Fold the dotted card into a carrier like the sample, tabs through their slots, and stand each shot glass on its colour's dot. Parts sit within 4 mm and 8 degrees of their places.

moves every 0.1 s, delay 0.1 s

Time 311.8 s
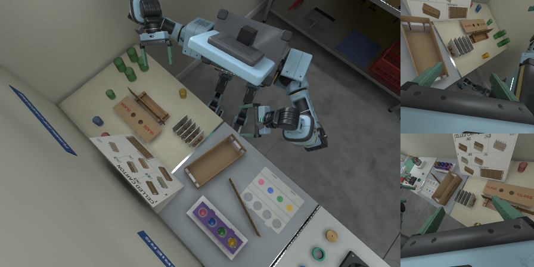C572 R455716401509566426404524510110e422733490 L545736343431568523495464593110e634756328

hold
R500498500 L500497500
R500492501e501492502 L500492501e501492501
R501484501e502484503 L500484501e502483502
R501477501499500500500e504476506 L501477501499500500500e501478502
R500475501e506472509 L501474500e499476502
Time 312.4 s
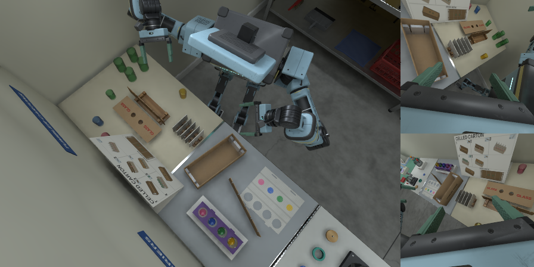C572 R456711402509566426404525510110e422729491 L545731343431568523495464593110e634752328

R500474501e505471508 L500474500e500475503
R500476501500500501500e504473506 L500477501500500500500e502476504
R500478500e504475506 L500478501e502477504
R501481500e503478506 L500480500e502479504
R501481501e503478506 L500481500e502479505
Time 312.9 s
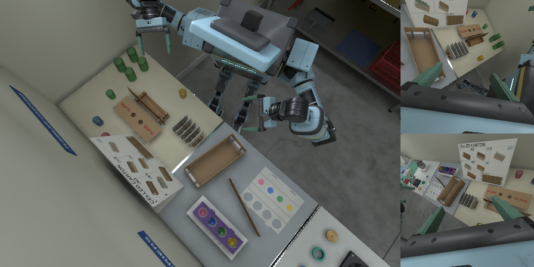C572 R456698402509566425403524510110e425713495 L545717344431568522495464593110e634738330

R500480501e503477507 L500480500499500501500e503479506
R500480500e504475508 L500480500e504478506
R500481500e505475509 L500481500500500500500e503478506
R500483500e505475509 L500483500e503479507
R499484499e505474509 L500485499e504480508
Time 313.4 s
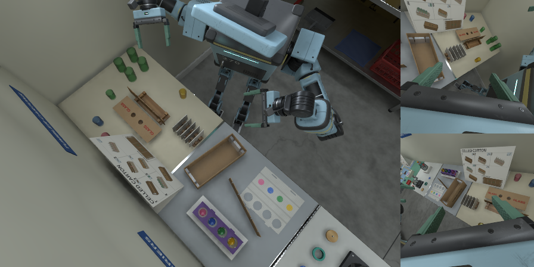C572 R456687403509566425403524510110e427700499 L545706344430568522495465594110e635727332

R499490497e504477509 L499491499501500499500e506483510
R499498496501500499500e502485506 L499499498e504492507
R499502498 L499502498
R499503499 L500503498
L500498500
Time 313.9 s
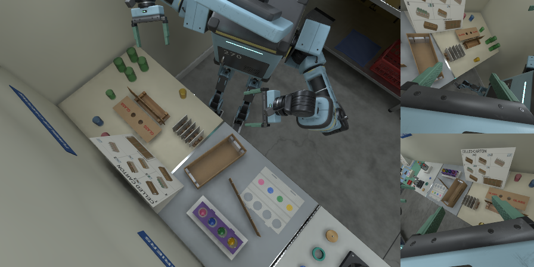C572 R455685401510567426404525510110e428691502 L545705343431569523495464593110e637721336

hold
hold
B500501500
B500503499
B501505498
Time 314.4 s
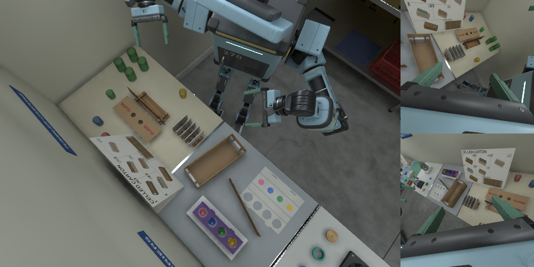C572 R456684401510566426404525510110e429691502 L545704343431569523495464593110e637721336

B501507498
B501509497
B502511497
B502513496
B502516495
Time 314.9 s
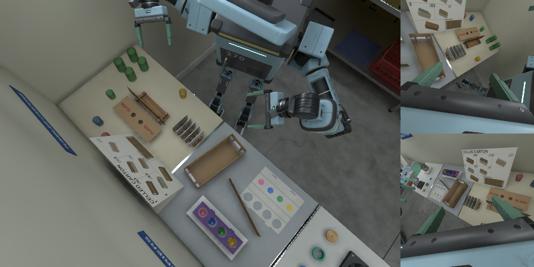C572 R459684400509566426404525511110e433691501 L548704341431569523496464593110e640720333

B502518494
B503520494
B503521494
B504523493
B504525492
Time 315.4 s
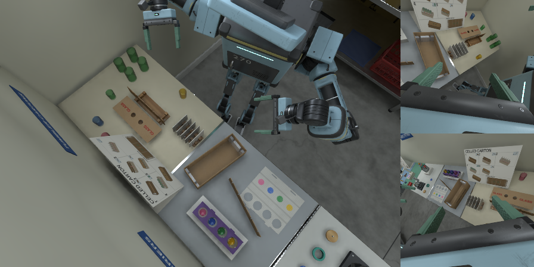C572 R467684397507566426404525513110e442691499 L554704335432569525498464593110e646720326

B504527491
B504528491
B504530491
B505531491
B505533490
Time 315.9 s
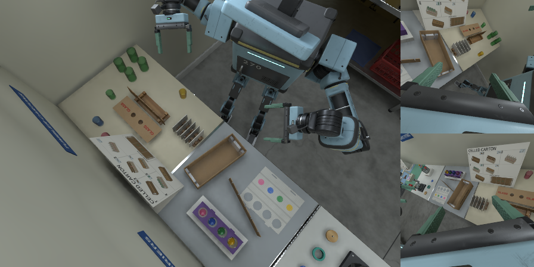C572 R478684392505566425404525516110e456691495 L564704328432569527501464593110e654720316

B505534489
B505535489
B505536489
B506537488
B506538488
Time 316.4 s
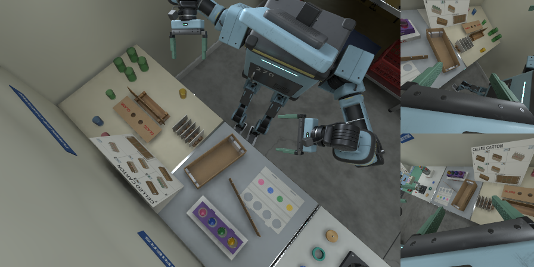C572 R492684385502566425405525520110e474691489 L575704318434569530505464593110e665720302

L500500499501500500500 B506539488
B506540488
B506540487
B506540487
B506541487
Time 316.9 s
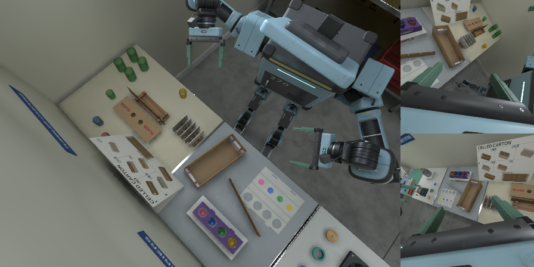C572 R507684377498566425406525524110e494691482 L587704305435568534509463593110e676720286

B506541488
B506541488
B506541487
B506541487
B506540488
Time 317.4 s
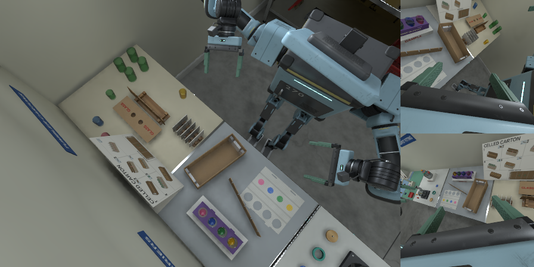C572 R523684368494566425407525529110e514691473 L599704292437568537514463592110e687721269

B506539488
B506539488
B506539488
B506538488
B506537488
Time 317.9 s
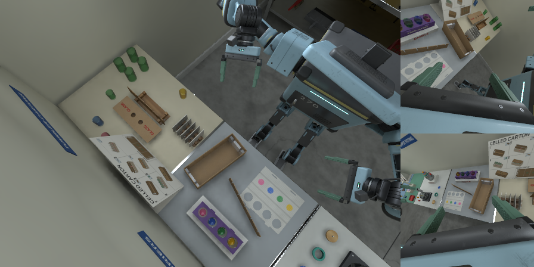C572 R537684358491566426409525533110e534691463 L609704279439568539518463591110e696720252

B505536489
B505535489
B505534489
B505532490
B504531491
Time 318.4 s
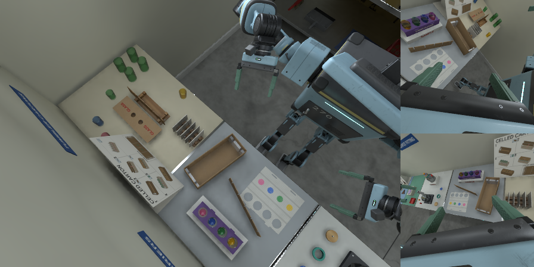C572 R550684349488566426410525537110e551691454 L619704267440568542522463591110e704720236

B504529491
B504528491
B504526492
B504525492
B504523493
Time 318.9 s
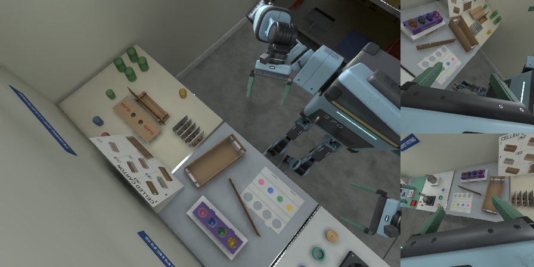C572 R559684341485566427412525540110e564691446 L626704257442568544525463590110e710720223

B503521493
B502519494
B502517495
B502515496
B502513496
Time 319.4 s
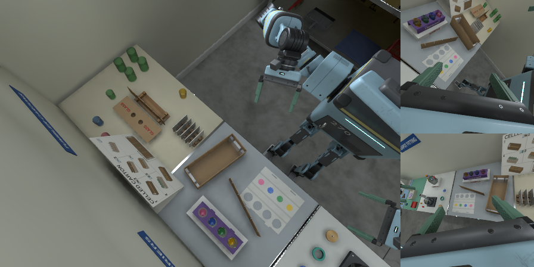C572 R566684336484566427412525542110e574691440 L630704250443568545527463589110e714720213

B502510496
B502508497
B501506498
B500505499
hold
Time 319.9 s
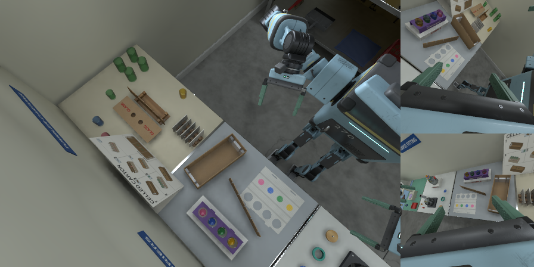C572 R569684333483566427413525543110e578691437 L632704247443568546528463589110e716720209

hold
hold
hold
hold
hold
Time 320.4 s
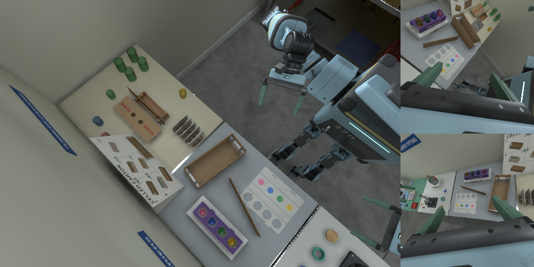C572 R569684333483566427413525543110e579691437 L632704247443568546528463589110e716721208

hold
Re493506495
Re489510493
Re489511493
Re492508494
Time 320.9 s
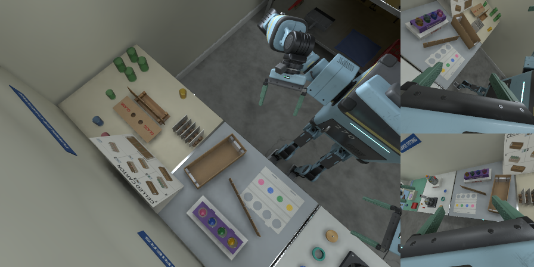C572 R569684333483566427413525543110e576693435 L632704247443568546528463589110e716720208

Re493507495
hold
Re495504496
hold
Re496505497
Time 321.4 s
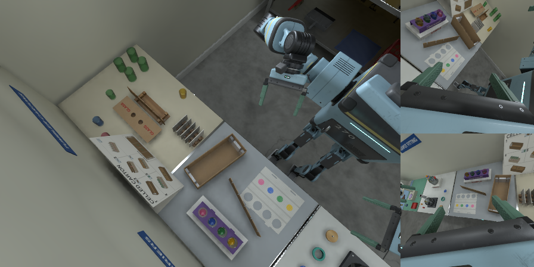C572 R569684333483566427413525543110e573696433 L632704247443568546528463589110e717720208

hold
Re496503496
hold
hold
Re497503498
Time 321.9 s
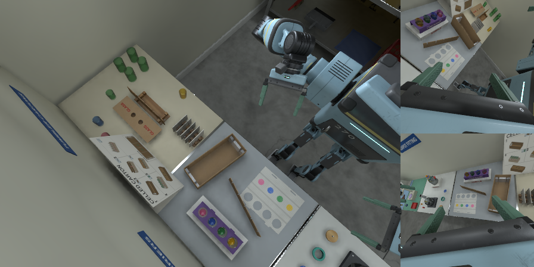C572 R569684333483567427413524543110e571698431 L632704247443568546528463589110e716720208

hold
Re497503498
hold
Re497502498
hold
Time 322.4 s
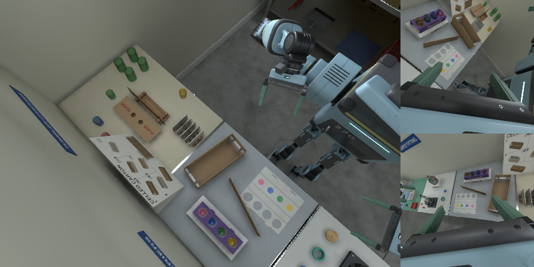C572 R569684333483566427413524543110e570699430 L632704247443568546528463589110e716721208

Re496502497
hold
hold
Re496502497
hold
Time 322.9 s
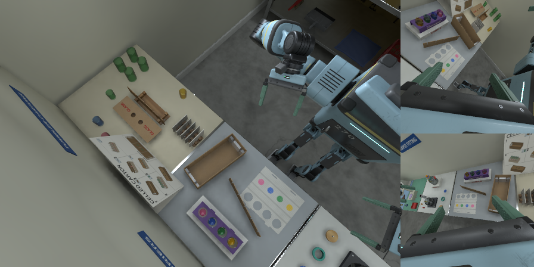C572 R569684333483566427413524543110e569700429 L632704247443568546528463589110e716721208

hold
Re498501499
hold
Re497502498
Re496504496 Le500500501
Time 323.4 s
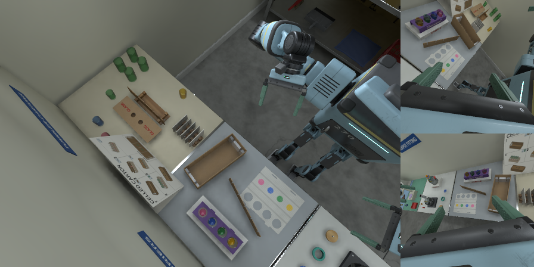C572 R569684333483566427413525543110e568701428 L632704247443568546528463589110e716721208

hold
hold
hold
hold
hold
hold
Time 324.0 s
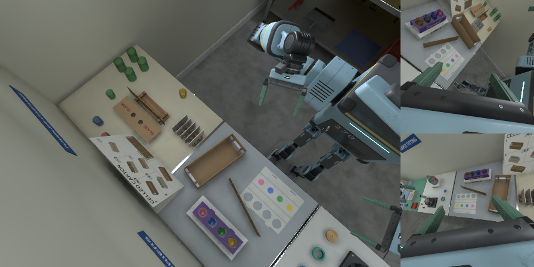C572 R569684333483566427413525542110e567702427 L632704247443568546528463589110e716721208

R499500500
R499501501
R498502501
R497503501501501500500
R496503501
R495504501
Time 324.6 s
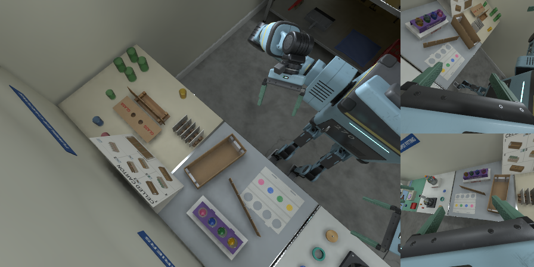C572 R568685333483567428413524543110e567702427 L632704247443568546528463589110e716721208

R493506502501501501500
R492507503
R492508503502501500500
R491509504502501500500
R490510504
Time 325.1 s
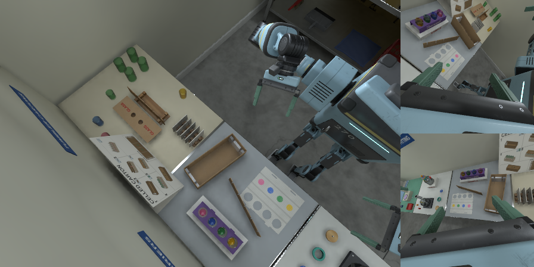C572 R564689334481568430414523545110e569704429 L632704247443568546528463589110e716721208

R490512505501501500500
R489513505502501500500
R489514505
R488516505501501500500
R488517505501501499500e506508508
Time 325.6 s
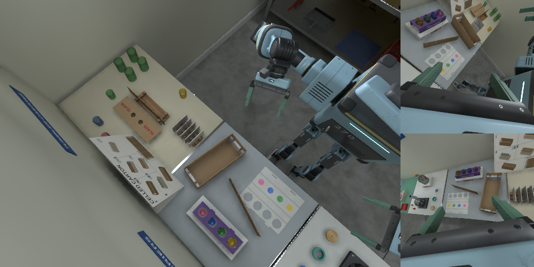C572 R558696337480570431414521547110e572707433 L632704247443568546528463589110e716721208

R488518505501500499500e503513504 Le502498500
R489520505501500499500e503514504
R488525505501499499500e505517504
R488531504502498498500e504520504 Le498503500
R490526503501498498500e505518504
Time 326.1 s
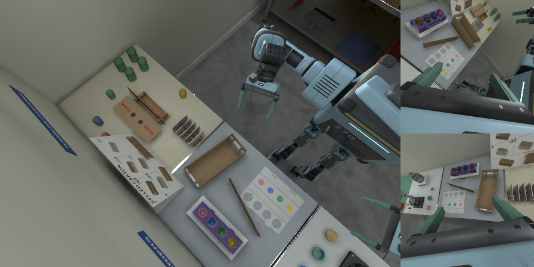C572 R552707339482572433414522547110e575713436 L632704247443568546527463589110e716721208

R493524501500498498500e505517503
R495529500500498497500e504520501
R496528498500497497500e503520500
R497529495500495497500e501520497
R499529493499495498500e501521495
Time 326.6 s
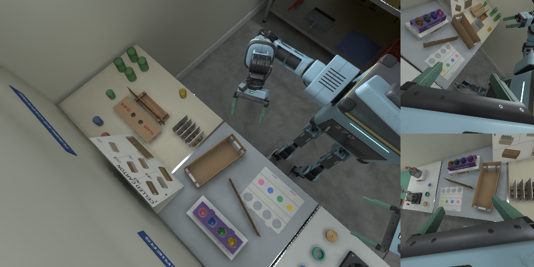C572 R549722339490572432413527541110e577725437 L632704247443568546528463589110e716721208

R502530491499494498500e502522496
R506530488498493498500e501521493
R507529485498493498500e500522492
R510529483498492497500e499523489
R512527480498491498500e498522487
